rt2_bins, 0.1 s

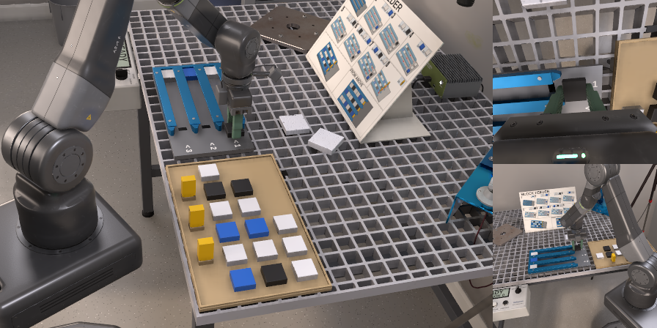R 525 28 900, 0 0 -100, -44 -90 0, 39. Camera -274 -863 1771, 53 56 -63, 76 -65 6

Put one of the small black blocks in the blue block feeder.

0 128 128 125 128 128 128 187
